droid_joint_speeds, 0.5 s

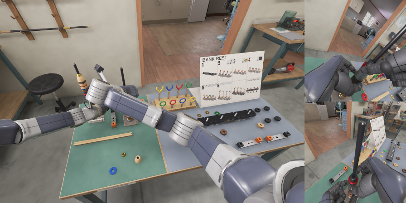R joints -11 63 -53 66 0 -109 128, 614 3 186, 48 15 -86, 30 -95 0, 16, tips 13 25 124, 15 67 126, 7 45 62, -10 42 56, -22 42 51. L joints 28 83 -129 64 51 28 117, 619 10 128, -9 -92 -38, -100 10 0, 14, tips 15 -26 125, 15 -65 126, 6 -45 63, -10 -43 56, -22 -42 50. Torso joints 584. Base. Head -12 45. Camera 115 -16 645, 69 -15 -71, -21 -98 0

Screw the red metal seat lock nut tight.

[0.70, -0.23, -0.16, 0.66, 0.45, 0.84, -1.13, 0.78, 0.002, -0.007, 0.000, 0.000, 0.011, 0.000, 0.000, -0.002, 0.006, 0.000, -0.002, 0.004, 0.001, 0.000, 0.004, 0.00, 0.00, 0.00, 0.00, 0.00, 0.00, 0.00, 1.00, 0.000, 0.000, 0.000, 0.000, 0.000, 0.000, 0.000, 0.000, 0.000, 0.000, 0.000, 0.000, 0.000, 0.000, 0.000, 0.001, 0.000, 0.000, 0.000, 0.00, 0.00]
